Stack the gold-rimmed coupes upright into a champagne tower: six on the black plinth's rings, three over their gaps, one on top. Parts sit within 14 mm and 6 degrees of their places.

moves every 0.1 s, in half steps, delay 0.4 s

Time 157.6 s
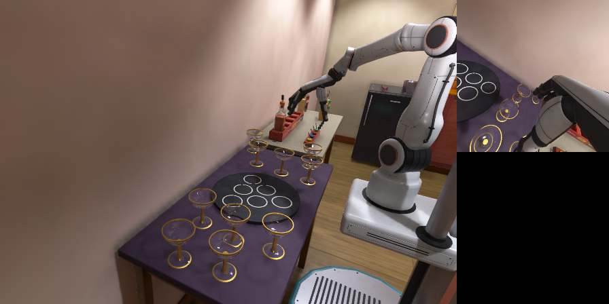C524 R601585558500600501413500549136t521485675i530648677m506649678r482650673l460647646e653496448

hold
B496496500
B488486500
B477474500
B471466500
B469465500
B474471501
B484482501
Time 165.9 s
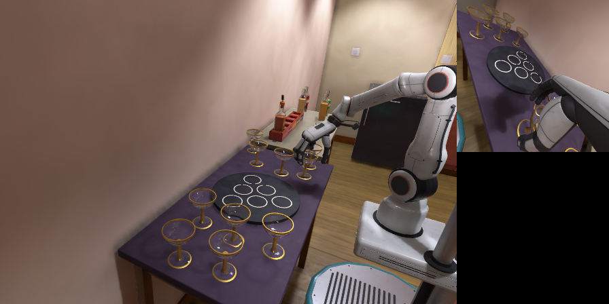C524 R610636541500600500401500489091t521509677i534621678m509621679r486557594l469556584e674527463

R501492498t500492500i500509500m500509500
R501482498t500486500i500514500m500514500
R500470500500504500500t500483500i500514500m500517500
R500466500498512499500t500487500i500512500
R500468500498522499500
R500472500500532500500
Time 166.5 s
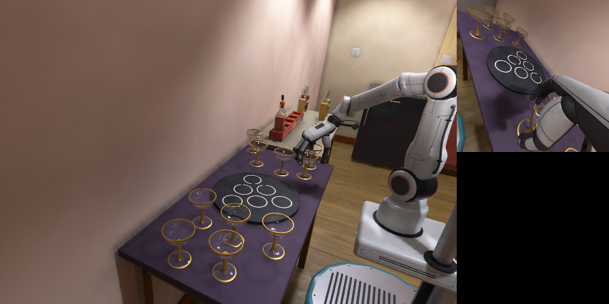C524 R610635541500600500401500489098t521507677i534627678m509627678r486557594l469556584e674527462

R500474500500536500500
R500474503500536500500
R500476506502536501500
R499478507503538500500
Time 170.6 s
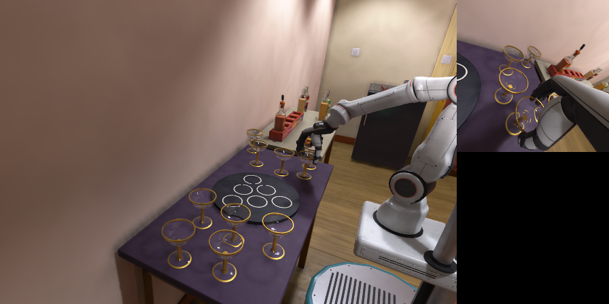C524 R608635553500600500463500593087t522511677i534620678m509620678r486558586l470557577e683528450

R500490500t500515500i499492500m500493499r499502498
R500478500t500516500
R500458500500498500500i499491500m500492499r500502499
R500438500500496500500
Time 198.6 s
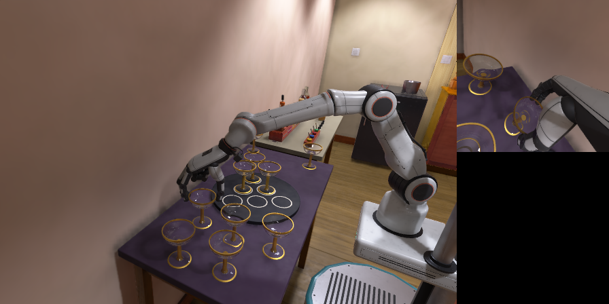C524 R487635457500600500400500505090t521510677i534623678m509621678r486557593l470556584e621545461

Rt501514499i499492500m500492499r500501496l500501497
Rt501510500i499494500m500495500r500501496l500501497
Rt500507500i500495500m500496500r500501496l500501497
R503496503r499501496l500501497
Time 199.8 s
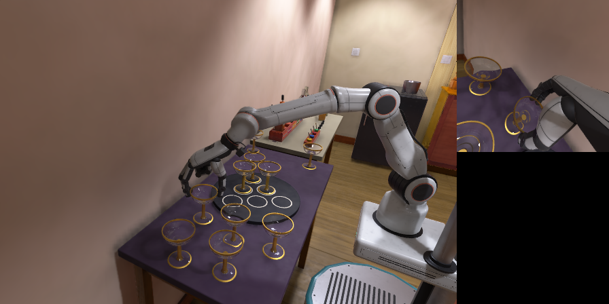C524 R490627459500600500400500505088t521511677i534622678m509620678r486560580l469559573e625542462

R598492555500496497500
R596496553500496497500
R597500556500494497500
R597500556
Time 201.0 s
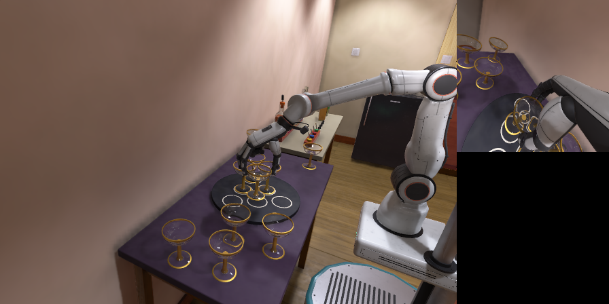C524 R541623487499600500400499497088t521511677i534621678m509620678r486561580l469559573e668527463

hold
R502498501
hold
hold
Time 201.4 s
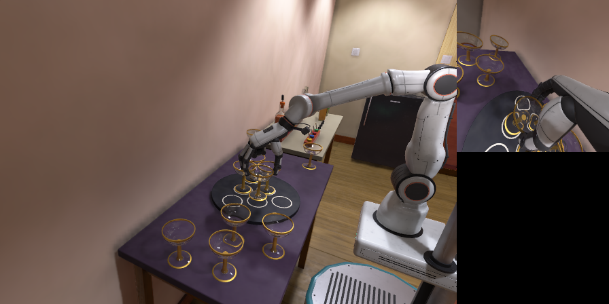C524 R542623488500600500400500497088t521511677i534621678m509620678r486561580l469559573e668527463

R502508501
R503520503
R503528503
R503524503
R502518501
R502512501
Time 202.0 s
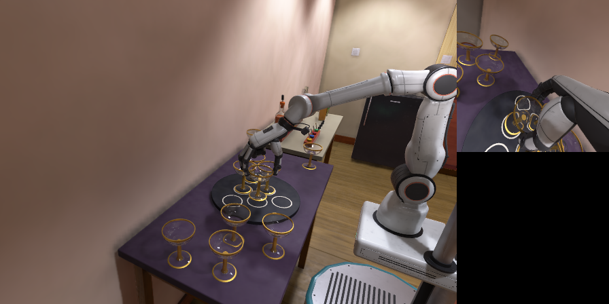C524 R542624488500600500400500497088t521511677i534621678m509620678r486561580l469559573e668527464

R500506500
hold
R503498500
hold
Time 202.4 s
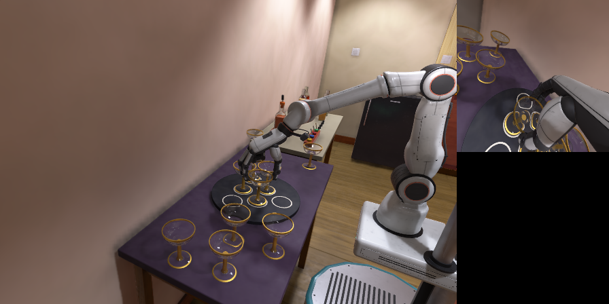C524 R542630488500600500400500497088t521511677i534621678m509620678r486561580l469559573e666528464

hold
hold
R502500501t500508500i500496500m500496500
Rt500499500i500499500m500499500
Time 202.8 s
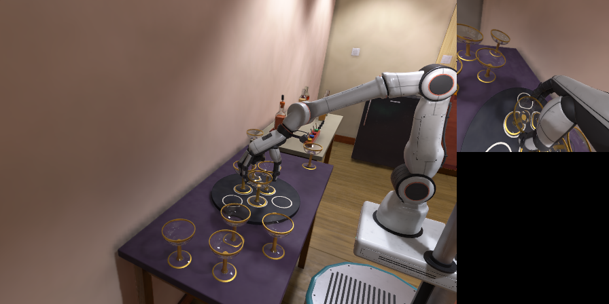C524 R542630488500600500400500497088t521511677i534622678m509620678r486561580l469559573e666528464

Ri500501500m500501500
Rt500499500i500502500m500502500
Rt500499500i500503500m500503500
R501496498t500498500i500503500m500503500
R501488498t500492500i500508500m500509500r500497504l500499502
R498480496500498500500t500488500i500513500m500513500r500496505l501497508
R495468485t500487500i499512500m500514500r500497510l500499506
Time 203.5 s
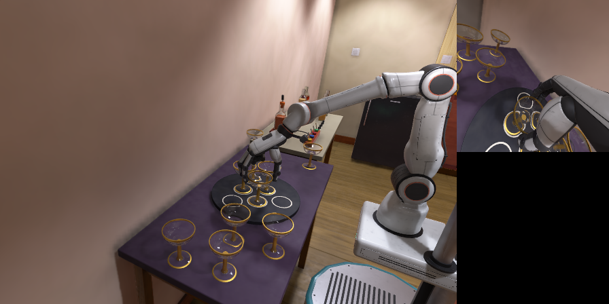C524 R542631488500600500400500497092t521509677i534624678m509622678r486561580l469559573e666528464

R488460468500498500500l501499503
R473456443500496500500r500500506l500500502
R462464418500492500500l500500502
R456476407500490500500r500500503l500500502
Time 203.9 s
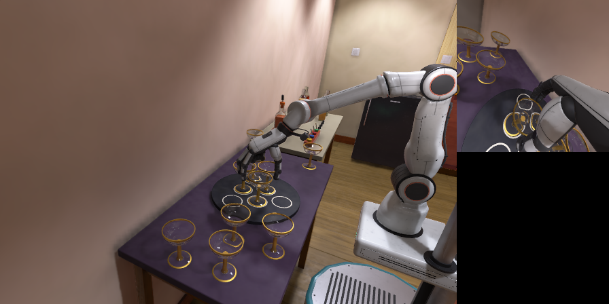C524 R541627487500600500400500496117t521497677i534637678m509635678r486557586l469557579e666527464

R456486404500490500500l501500502
R456490404499490502500r500500502l501500502
R457492403499492502500l501500502
R456494404499492502500
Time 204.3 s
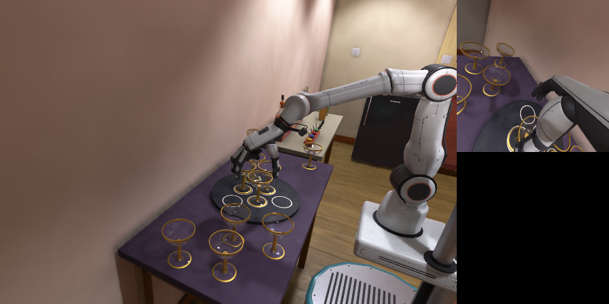C524 R533619471501600500400501491124t521494677i533639678m509639678r486557592l469557581e664528463

R456498407497490503500l500499501
R464516422497492503500l500499501
R476532442499494502500
R486532464497496500500l501499501
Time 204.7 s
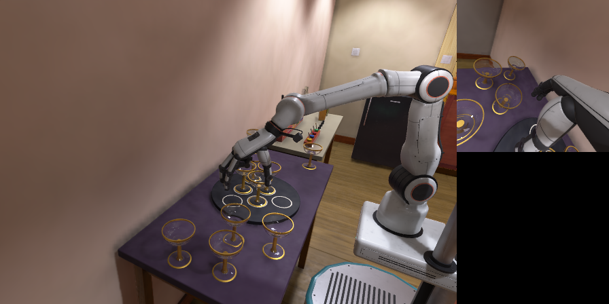C524 R523618450501600501401501485124t521494677i533639678m509639678r486557594l470557583e655529461

R491522479496498502500
R497510492497498503500
hold
R503498503
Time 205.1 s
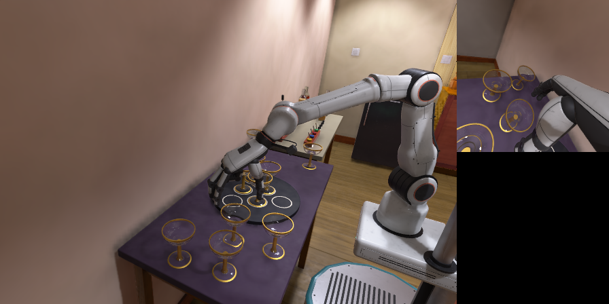C524 R517623436502600501402502480124t521494677i533639678m509639678r486557594l469556584e647532458

hold
hold
hold
R502516501t500506500i500495500m500495500
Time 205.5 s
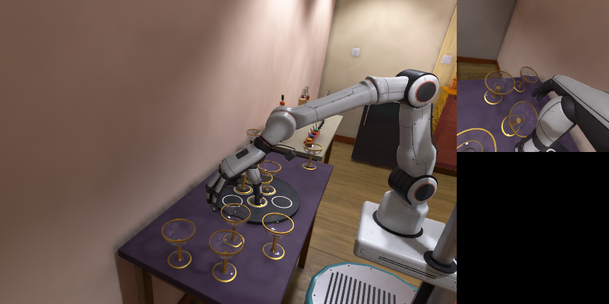C524 R516625435500600500402500479124t521494677i533639678m509639678r486557594l470555585e646532458

R503534500t500511500i500489500m500489500
R503542500t500512500i500489500m500488500
R502534501t500511500i500489500m500488500
R503524503t500504500i500499500m500498500
R502510501t501517500i500492500m500492499r500500497l500501498
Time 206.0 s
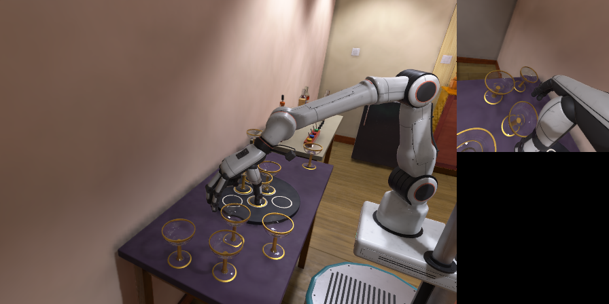C524 R516627435500600500402500479118t521497677i533636678m509637678r486557594l470555585e645532458

R503502500t500502500i500497500m500497500r500500499l500501500
R503498500t500498500i500496500r500500501l500500501
Rt500511500i500494500m500494500r500500499l501500500
Rt501528498i499489500m500489499r500500496l501500496
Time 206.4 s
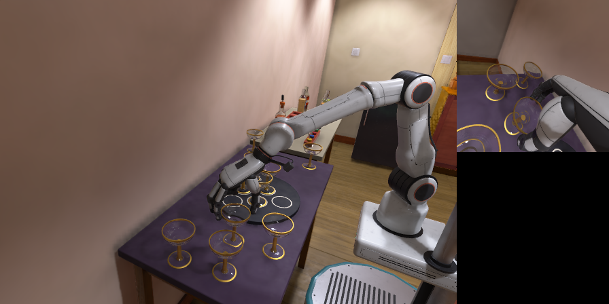C524 R516634435501600500402501479095t521509677i533625678m509625678r486557594l470555585e643533458

Rt502538495i499485499m500485497l501501496
Rt502531497i499486500m500486498r500500496l501501496
Rt502526497m500487498r500500496l501501496
Rt501518499i499490500m500490499r500501496
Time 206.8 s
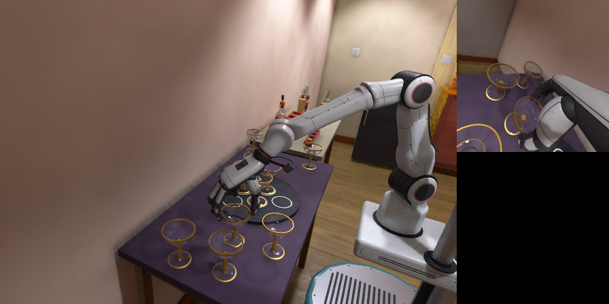C524 R516635435501600500402501479090t521511677i534623678m509621678r486557593l470556584e643533458

Rt501513499i499493500m500493499r500501496l500501497
Rt500510500i500495500m500495500r500501496l500501497
R502496501r499501496l500501497
R503488503t501515499i500493500m500493499l500501497
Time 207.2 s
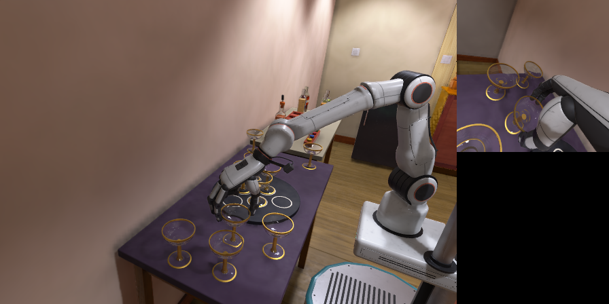C524 R516635435501600500402501479088t521513677i534623678m509621678r486557587l470557578e643533458

R506476505t501516499m500492499r499501497
R512456510500498500500i499492500r500502498l500501498
R520440520500492500500
R531426532500486500500
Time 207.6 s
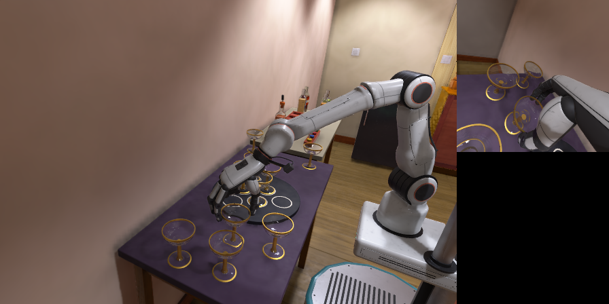C524 R516634435501600500402501479089t521512677i534623678m509622678r486558582l470558575e643533458

R540418542500480500500r499502499
R548416549498478499500
R551418551498478499500
R552420553498478499500
